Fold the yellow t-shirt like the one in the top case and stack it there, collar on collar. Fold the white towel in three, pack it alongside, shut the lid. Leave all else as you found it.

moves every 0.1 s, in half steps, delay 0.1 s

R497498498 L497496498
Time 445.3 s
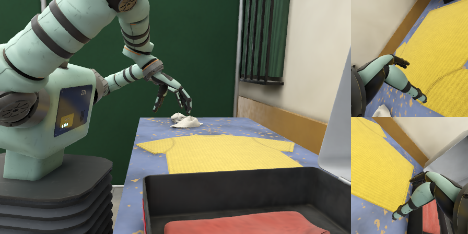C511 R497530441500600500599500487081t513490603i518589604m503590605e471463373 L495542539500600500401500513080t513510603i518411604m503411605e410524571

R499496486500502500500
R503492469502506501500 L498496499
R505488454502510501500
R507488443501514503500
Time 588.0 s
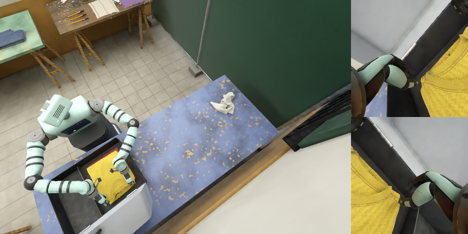C566 R383821236508599489567487427026t512520605i518558606m503559605e291762262 L424822267507599489446513583019t513477605i518445605m504444605e427781364

R475442524504504502500 L485440530504500502500t500505500i500495500m500496500
R467438531504504502500t500498500i500502500m500502500 L480436537m500497500
R458438539504506502500t500498500 L476438547504500502500t500504500i500496500m500497500
R452442545503506505500t500497500i500502500m500502500 L473442556t500503500i500497500m500497500e512458528
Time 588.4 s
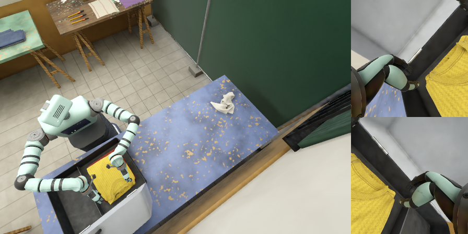C566 R376809242507599492564489424030t513518605i518561606m503561605e284752263 L420809275505599491446510583028t513481605i518440605m503440605e429774369

R448448549503506505500i500502500 L469448562504500502500t500503500i500497500
R443454553505506504500t500497500i500503500m500503500 L467454566507500503500t500503500i500497500m500497500
R439458555505504504500 L465458570507498503500
R439464557505504504500t500498500i500502500m500503500 L463464571507498503500t500503500i500498500m500497500
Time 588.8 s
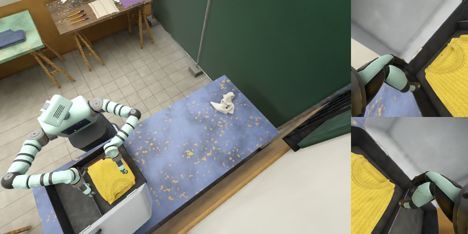C566 R364799253504600494561493421036t513515605i518564606m503564605e274743265 L413799289504600494445508583035t513484605i518437605m503437605e432765378

R440470556505506504500 L464470573507500503500
R442474555505506504500t500498500i500502500m500502500 L465474570505500504500t500503500i500498500m500498500
R443478553505504504500 L465478567505500504500
R445482549505504504500t500498500i500502500m500502500 L468482563507500503500t500502500i500498500m500498500
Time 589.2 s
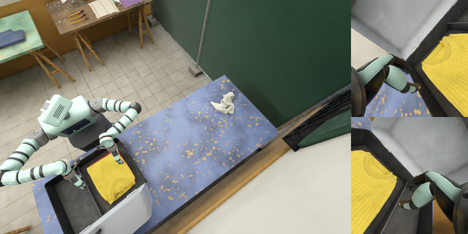C566 R351793265502600496558496419040t512513605i518565606m503566606e264738267 L405794304502600496445504583040t513487605i518435605m503434605e433758388

R452486545505506504500t500498500m500501500 L471484557
R457488542i500502500m500501500 L474488550504500502500t500501500i500498500
R463490536504502502500 L477490544504500502500m500499500
R471492526502502503500 L481492535504500502500
